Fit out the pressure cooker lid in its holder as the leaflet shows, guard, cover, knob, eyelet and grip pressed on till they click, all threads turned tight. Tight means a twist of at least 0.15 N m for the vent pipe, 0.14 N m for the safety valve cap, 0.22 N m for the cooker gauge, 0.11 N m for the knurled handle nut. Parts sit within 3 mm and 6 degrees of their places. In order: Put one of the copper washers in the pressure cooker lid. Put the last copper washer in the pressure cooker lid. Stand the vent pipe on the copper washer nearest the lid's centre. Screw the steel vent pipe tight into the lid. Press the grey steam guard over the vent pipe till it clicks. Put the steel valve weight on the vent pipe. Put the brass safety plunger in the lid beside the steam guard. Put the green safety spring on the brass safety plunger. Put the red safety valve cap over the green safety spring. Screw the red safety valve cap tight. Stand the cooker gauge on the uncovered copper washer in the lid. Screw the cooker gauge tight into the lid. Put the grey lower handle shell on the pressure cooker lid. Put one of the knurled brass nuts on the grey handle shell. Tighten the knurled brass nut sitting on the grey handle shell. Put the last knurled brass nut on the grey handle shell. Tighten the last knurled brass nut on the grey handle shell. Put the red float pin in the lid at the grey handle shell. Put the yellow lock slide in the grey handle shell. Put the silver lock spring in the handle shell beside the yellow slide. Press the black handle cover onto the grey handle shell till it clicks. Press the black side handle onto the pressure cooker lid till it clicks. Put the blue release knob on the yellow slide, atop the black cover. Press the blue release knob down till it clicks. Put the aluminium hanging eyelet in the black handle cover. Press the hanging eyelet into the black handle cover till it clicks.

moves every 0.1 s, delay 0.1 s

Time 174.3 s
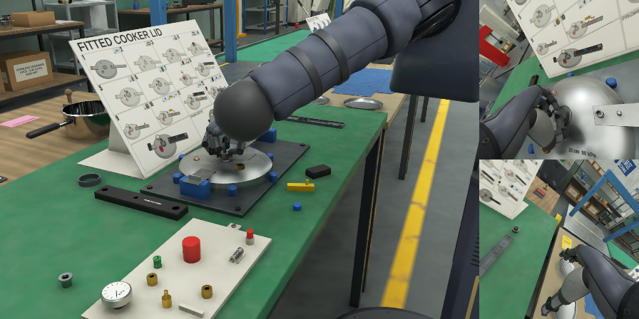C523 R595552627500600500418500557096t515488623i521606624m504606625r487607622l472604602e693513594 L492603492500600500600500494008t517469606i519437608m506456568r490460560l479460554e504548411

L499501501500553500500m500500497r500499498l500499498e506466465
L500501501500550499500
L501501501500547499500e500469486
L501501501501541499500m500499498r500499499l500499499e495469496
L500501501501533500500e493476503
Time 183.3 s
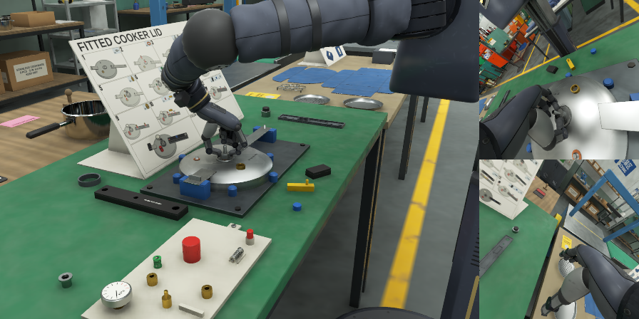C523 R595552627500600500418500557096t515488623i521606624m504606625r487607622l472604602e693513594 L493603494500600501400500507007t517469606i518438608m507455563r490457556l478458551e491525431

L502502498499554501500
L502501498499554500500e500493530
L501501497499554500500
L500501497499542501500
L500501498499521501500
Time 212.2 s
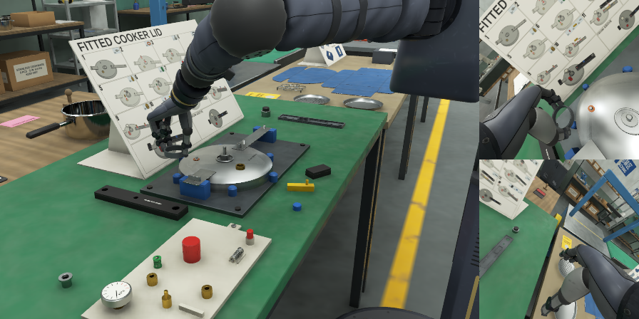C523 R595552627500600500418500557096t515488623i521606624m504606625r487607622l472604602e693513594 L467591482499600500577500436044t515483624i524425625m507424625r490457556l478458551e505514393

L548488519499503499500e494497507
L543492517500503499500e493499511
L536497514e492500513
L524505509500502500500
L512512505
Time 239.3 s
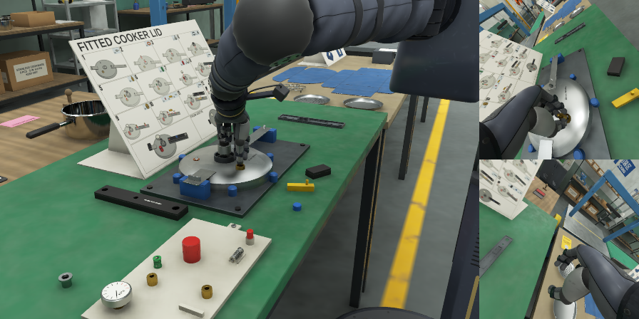C523 R595552627500600500418500557040t515519624i524575625m506574625r490540566l479539560e693511594 L502596479501600500495500400005t514465624i524445625m506444625r490457556l478459551e512515385

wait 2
L500500500
L500501501
L500502500t503491497i498506498
L500503500
L500504500
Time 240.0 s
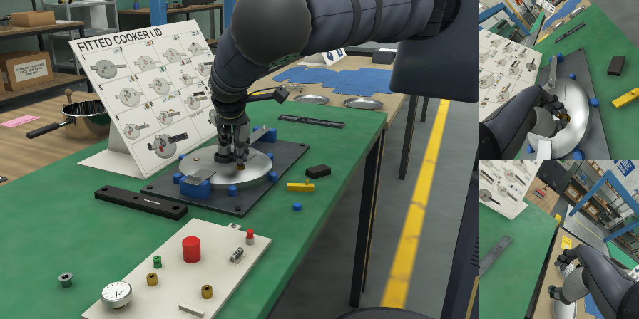C523 R595552627500600500418500557040t515519624i524575625m506574625r490540566l479539560e693511594 L502597479500600500495500400005t514465624i524445625m506444625r490457556l478459551e512515385

L500504500
hold
hold
L500502499
Lt501493498i499505498m500502499
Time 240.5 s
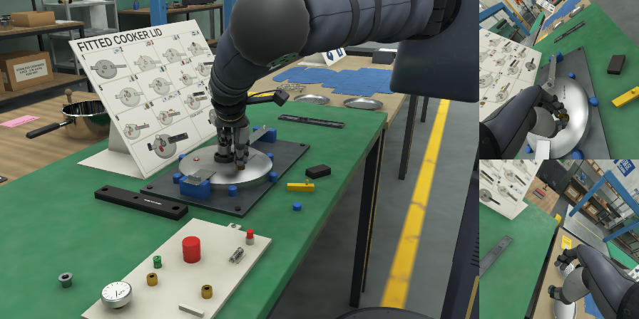C523 R595552627500600500418500557040t515519624i524575625m506574625r490540566l479539560e693511594 L502599479500600500495500400006t515465624i524445626m506444625r490457556l478459551e511515386

Lt500498500i500502500m500501500
Lt500501500i500499500m500499500
Lt500502500i500498500m500497500
Lt500503499i500496499m500496500
L500502500t500504500i500495500m500495501
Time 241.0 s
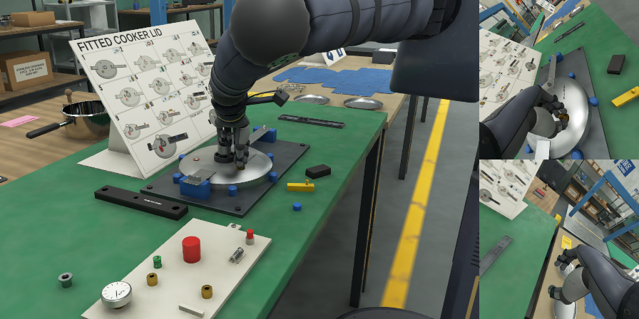C523 R595552627500600500418500557040t515519624i524575625m506574625r490540566l479539560e693511594 L502599479500600500495500400009t515468625i524444626m506444624r490457556l478459551e511515386

Lt500504500i499492500m500492502r500502504l500501502
Lt500501500i499494500m500490502r500501504l501502505
Lm500490503r500502507l500501504
Lm500495501
Lm500501500r500500503l500500502
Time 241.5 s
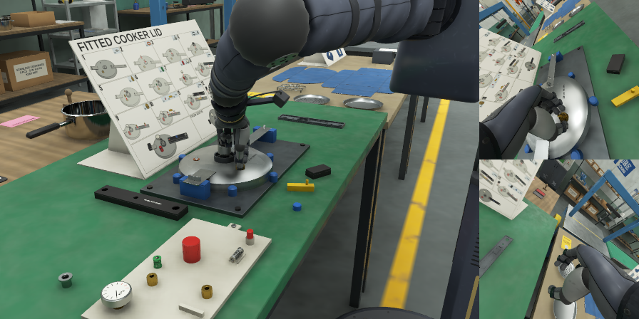C523 R595552627500600500418500557040t515519624i524575625m506574625r490540566l479539560e693511594 L502599479500600500495500400021t515471624i523436625m506434625r490459561l478460555e511515386

Lr500500502
Lm500502500r500500502
Ll501500502
Lm500501500r500500502
L500499500r500500501
R500496500e499497501 L500495500l500500501e501497499
R500488500e499489501 L500488500e501489499
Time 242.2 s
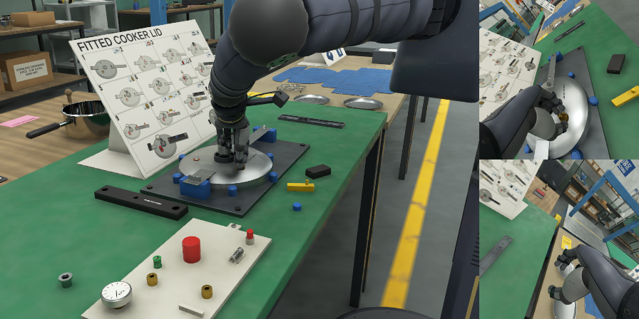C523 R595552627500600500418500557040t515519624i524575625m506574625r490540566l479539560e693511594 L502599479500600500495500400020t515470624i523436625m506436625r490460566l479460559e511515386

R500480500e500480500 L500480500e500480500
R500475499e500477500 L500475499e501476499
R501473499e499477500 L500473500e502477498
R500474500e499478501 L500475500e501477499
R500477500e499478501 L500477500e500477500
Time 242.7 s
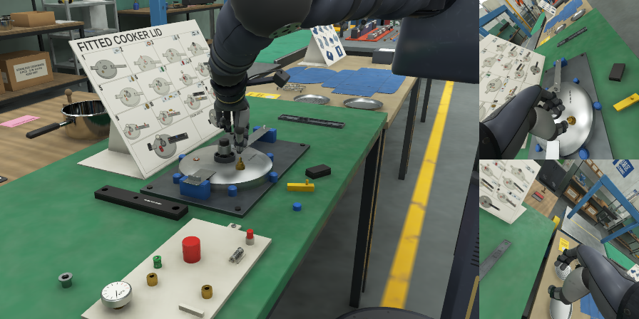C523 R595541627500600500418499557040t515519624i524575625m506574625r490540566l479539560e693501594 L502588479500600500495500400020t515470624i523436625m506436625r490460566l478461559e512506385

R500480500e500478500 L500479500e500478500
R500485500e500477499 L500484500e498479502
R500492500e500485500 L500492500e498487502
Le499496501
hold
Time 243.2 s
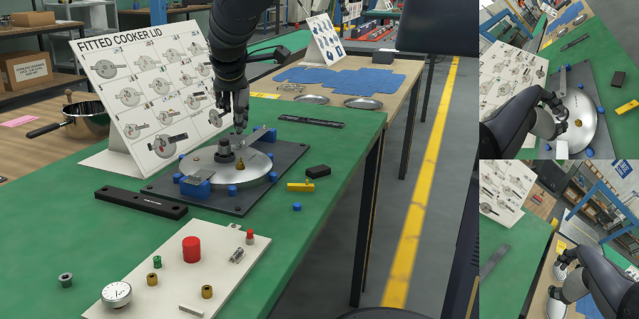C523 R595531627500600500418500557040t515519624i524575625m506574625r490540566l479539560e693490594 L502578479500600500495500400020t515470624i523436625m506436625r490460566l478461559e511495386

hold
hold
L495502489500498500500t500503500i500497500m500497500
L489505477500496500500
L485509466501494500500m500497500
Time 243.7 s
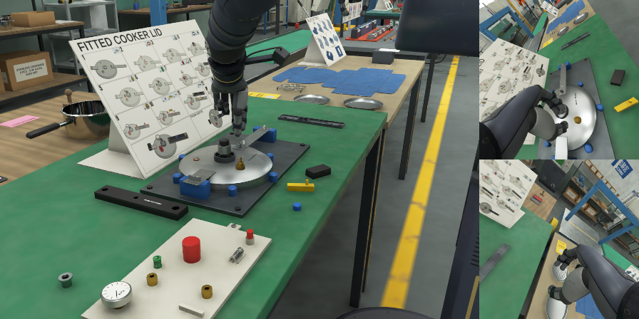C523 R595531627500600500418500557040t515519624i524575625m506574625r490540566l479539560e693490594 L501579478501600499496499400021t515471624i523435625m506436625r490460566l478460559e512495384

L481511457500492500500
L479512453500491500500
L478512453500491501500
L478512454500491501500
L478512453500491500500
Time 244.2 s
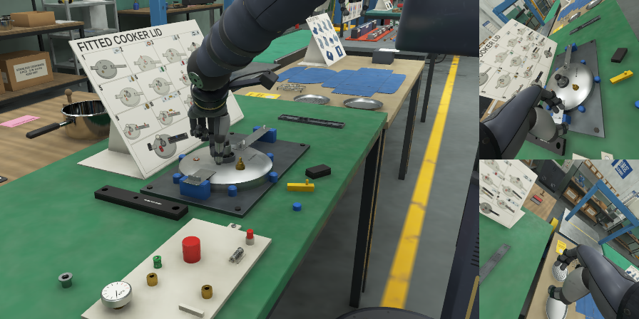C523 R595531627500600500418500557040t515519624i524575625m506574625r490540566l479539560e693490594 L490585452500600500513500401026t515473624i523433625m506433625r490460566l478461559e526495373

L478513453499491500500
L478513453499491500500
L478512453500491500500e513505494
L479512453500491500500
L479512453500491500500
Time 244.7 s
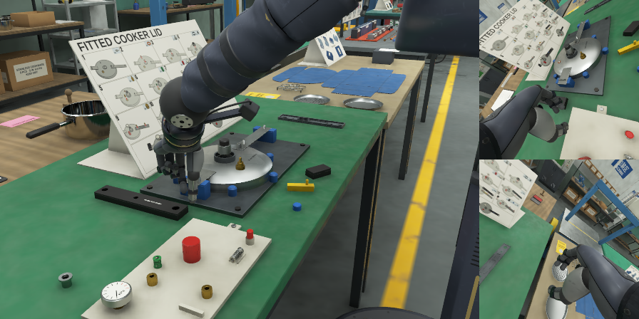C523 R595531627500600500418500557040t515519624i524575625m506574625r490540566l479539560e693490594 L478592425500600501530501405026t515473624i523433625m506433625r490460566l478460559e534496368

L479512455500491500500
L481511460499493501500
L484510467499494501500
L489510477500495500500
L493510486500497500500
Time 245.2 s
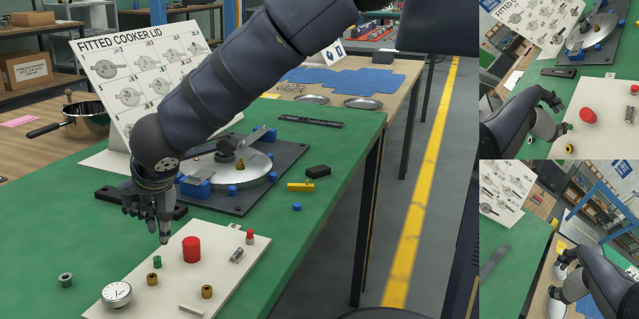C523 R595531627500600500418500557040t515519624i524575625m506574625r490540566l479539560e693490594 L468598403500600501543501410026t515473624i523433625m506433625r490460566l478461559e535498368

L497506493
hold
hold
L501506500
L501508500
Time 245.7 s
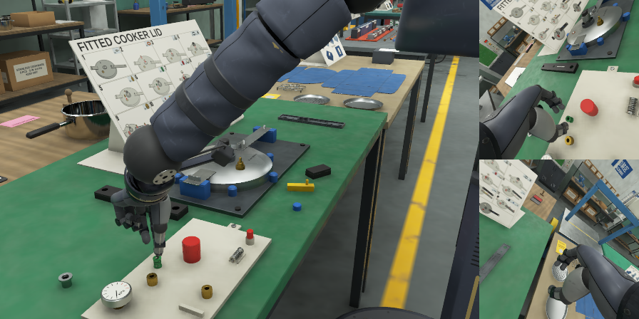C523 R595531627500600500418500557040t515519624i524575625m506574625r490540566l479539560e693490594 L467600401500600501545501411026t515473624i523433625m506433625r490460566l478460559e532499369

L501504500499500500500
hold
hold
hold
L500501500
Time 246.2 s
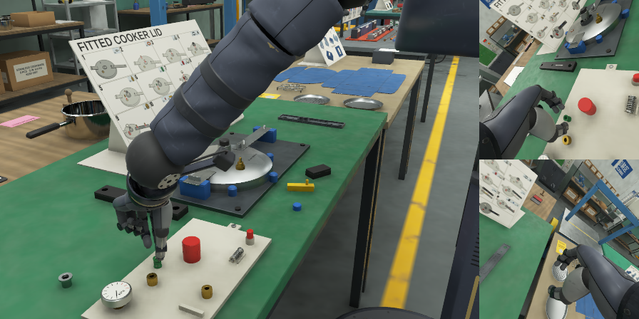C523 R595531627500600500418500557040t515519624i524575625m506574625r490540566l479539560e693490594 L468602401500600500545500411026t515473624i523433625m506433625r490460566l478461559e530498371

R500505500e500505500 L499505500e499504501
R500512500e500512500 L499512500e499511500
R500515500e500516500 L500516500e500516500
R500513500e500514500 L500513500e501514499
R500506500e499507501 L500506500e500507500
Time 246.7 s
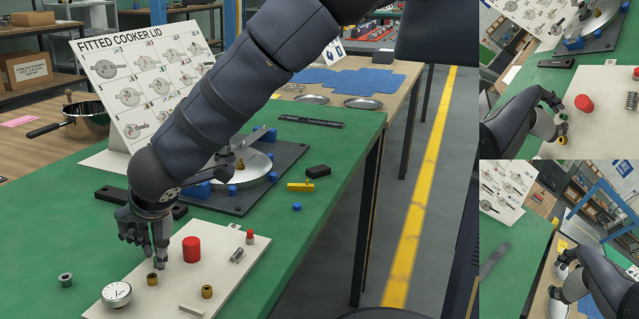C523 R595536627500600500418500557040t515519624i524575625m506574625r490540566l479539560e693494594 L467608401500600500545500411026t515473624i523433625m506433625r490460566l478461559e529502371

hold
hold
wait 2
Lt500497500i500503500m500504500
Lt500495500i500504500m500505500
Li500504500m500505500
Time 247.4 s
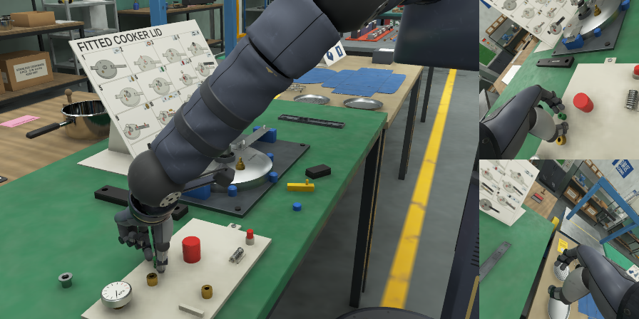C523 R595537627500600500418500557040t515519624i524575625m506574625r490540566l479539560e693496594 L467609401500600500545500411023t515472624i523434625m506435626r490460566l478461559e529504371

Lt500496500i500505500m500505500
Lt500497500i500505500m500505500
Lt500497500i500505500m500505500
Lt500497500i500505500m500506500
Lt500496500i500505500m500506500
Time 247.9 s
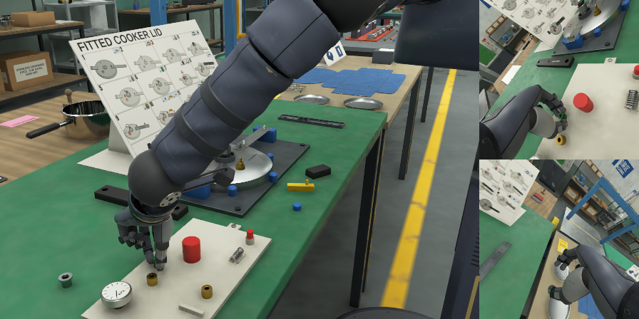C523 R595537627500600500418500557040t515519624i524575625m506574625r490540566l479539560e693496594 L467609401500600500545500411010t515466624i524441625m506442626r490460566l478461559e529504371

Lt500501500i500505500m500503500
Lt500496499i500501499m500501499
Lt501492497i499502498m500502497r500500497l501500498
Lt501491497i499501499m500502498
Lt501492498i499504499m500504499r500500497l501500497
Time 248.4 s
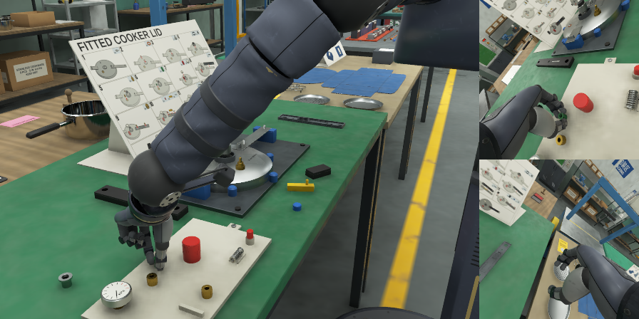C523 R595537627500600500418500557040t515519624i524575625m506574625r490540566l479539560e693496594 L468609401500600500545500411006t515465624i524443625m506445625r490460565l479460558e529504371

Li499505499m500504499r500500497
Ll500500498
L500499500r500500497l500500498
L501491502
L503481505r500499497l500499498
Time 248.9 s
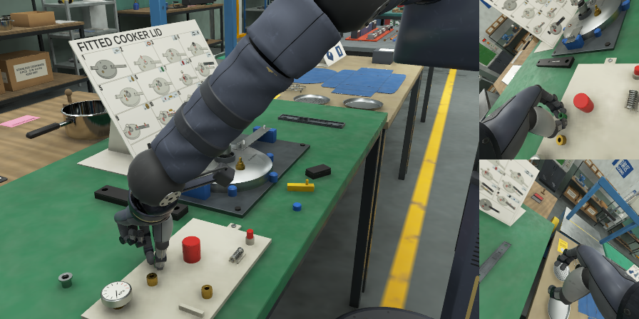C523 R595537627500600500418500557040t515519624i524575625m506574625r490540566l479539560e693496594 L467608401500600500545500411006t515465624i524443626m506445626r490460561l479460555e529504371

R501500500 L508477516
L514478530
L518484540
L519490544r500499499l500499499
L519493545
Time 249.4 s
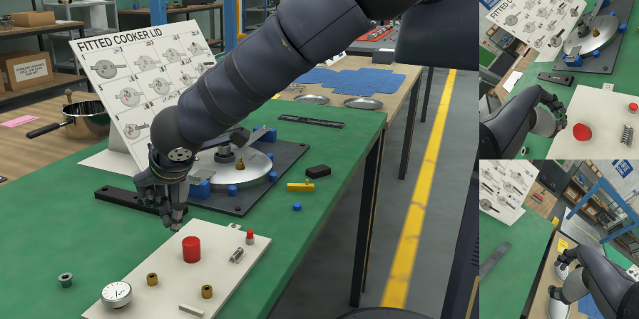C523 R595537627500600500418499557040t515519624i524575625m506574625r490540566l479539560e693496594 L474598415499600500545500411006t515465624i524443626m506445626r490459558l479459553e538500366

L520494545
L521494545
L521493544
L519493543
L518494541
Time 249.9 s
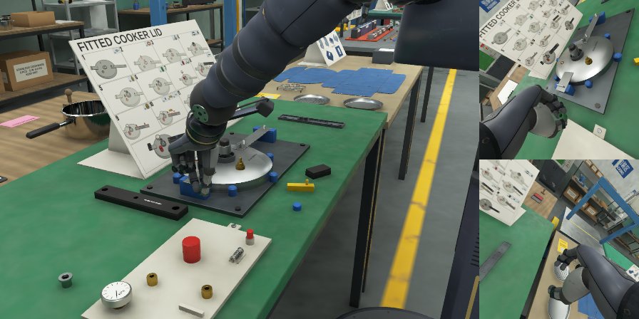C523 R595537627500600500418500557040t515519624i524575625m506574625r490540566l479539560e693496594 L485594440500600500545500410006t515465624i524443626m506445626r490458558l478458552e533496369

L519495541
L519494543
L519493543
L519493543
L517495539
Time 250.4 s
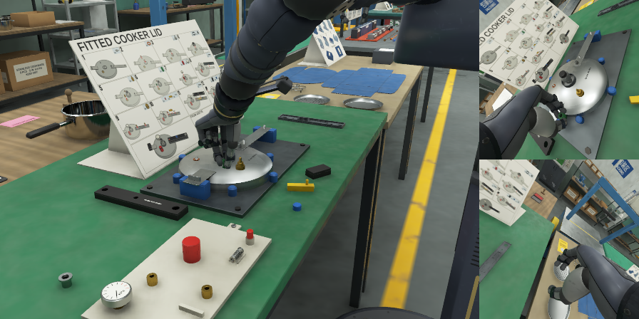C523 R595537627500600500418500557040t515519624i524575625m506574625r490540566l479539560e693496594 L495591464500600500545500411006t515465624i524443626m506445626r490458558l478458552e524501375

L515496534
L512500525
L508503517
L504503509
L501502503
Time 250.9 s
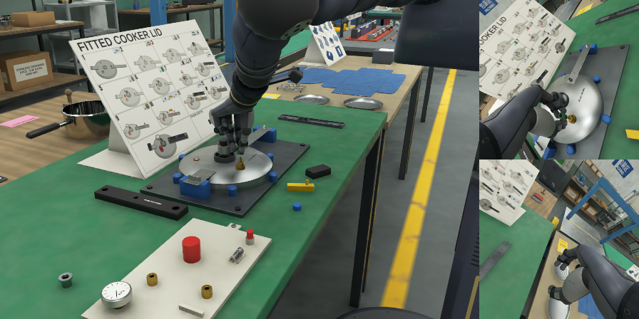C523 R595537627500600500418500557040t515519624i524575625m506574625r490540566l479539560e693496594 L501590479500600500545500411006t515465624i524443626m506445626r490458558l478458552e513507384

hold
hold
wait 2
Le502502497
Le504506496
hold
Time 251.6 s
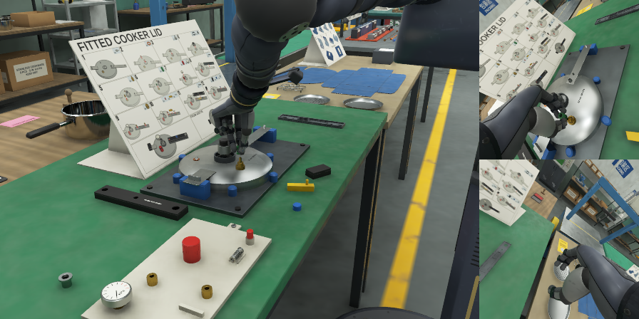C523 R595537627500600500418500557040t515519624i524575625m506574625r490540566l479539560e693496594 L501591479499600500545500411006t515465624i524443626m506445626r490458558l478458552e513508384

Le504506497
hold
Le505508496
hold
Le505508497
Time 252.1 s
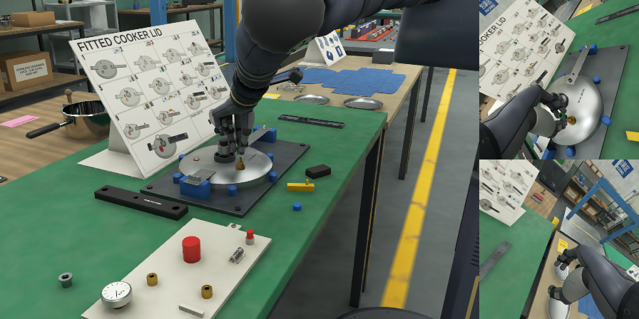C523 R595537627500600500418500557040t515519624i524575625m506574625r490540566l479539560e693496594 L501591479499600500545500411006t515465624i524443626m506445626r490458558l478458552e515512383

Le506510497
hold
Le505508497
Le507511497
L501500500e507511497
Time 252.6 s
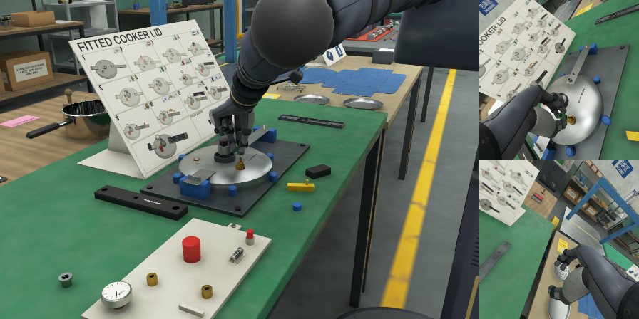C523 R595537627500600500418500557040t515519624i524575625m506574625r490540566l479539560e693496594 L501591479500600500545500411006t515465624i524443626m506445626r490458558l478458552e518516381

Le507511497
Le509514497
Le510515497
Le509514498
hold
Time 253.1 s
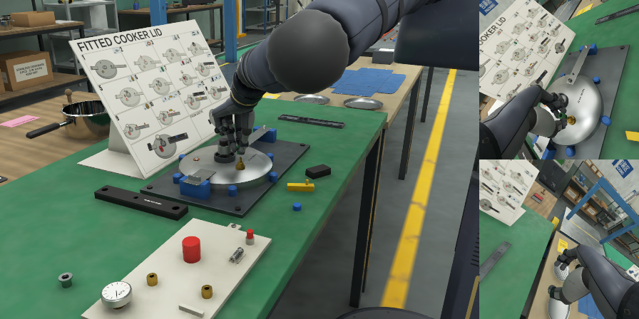C523 R595537627500600500418500557040t515519624i524575625m506574625r490540566l479539560e693496594 L501591479500600500545500411006t515465624i524443626m506445626r490458558l478458552e523523380

hold
hold
L500500500
L501501499
L501503499
L500506500
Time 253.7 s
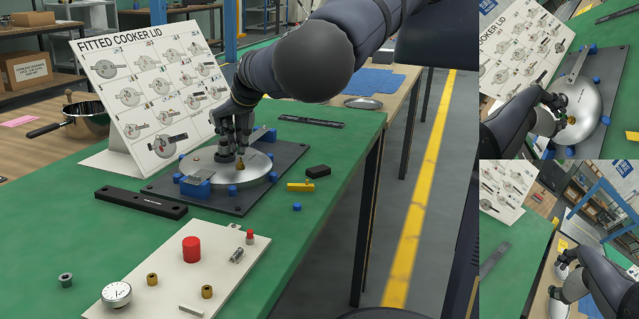C523 R595537627500600500418500557040t515519624i524575625m506574625r490540566l479539560e693496594 L501591479500600500545500411006t515465624i524443626m506445626r490458558l478458552e524525380

L500507500
L500506500
hold
L500501500
hold
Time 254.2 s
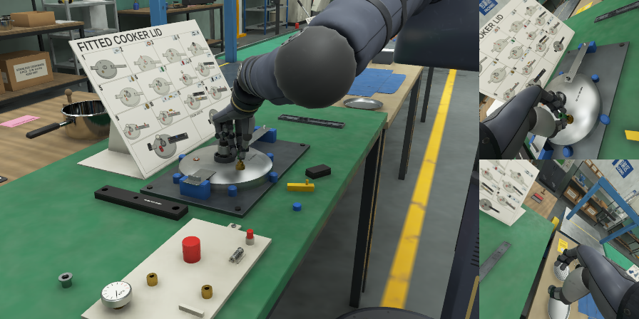C523 R595537627500600500418500557040t515519624i524575625m506574625r490540566l479539560e693496594 L501594479500600500545500411006t515465624i524443626m506445626r490458558l478458552e524527380

Lt500493498i499505498m500502499
hold
L500502500
L500504500
L500504500
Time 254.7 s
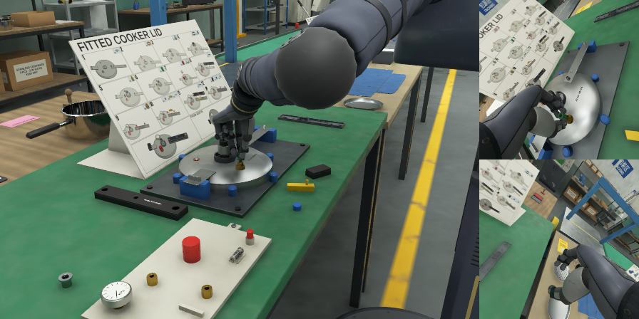C523 R595537627500600500418500557040t515519624i524575625m506574625r490540566l479539560e693496594 L501594479500600500545500411006t515465624i524444625m506445626r490458558l478458552e525527380

L500503500
L500502500
hold
hold
Lt501495499i499503499
Lt500498500i500501500m500501500
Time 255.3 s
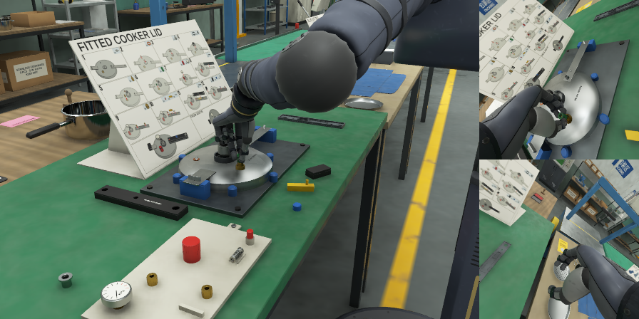C523 R595537627500600500418500557040t515519624i524575625m506574625r490540566l479539560e693496594 L501596479500600500545500411006t515465624i524444625m506445626r490458558l478458552e525528380

Lt500501500i500499500m500499500
Lt500502500i500498500m500498500
Lt500503500i500497500m500496500
Lt500504500i500496500m500495500
Li500495500m500493500r500500502l500501502
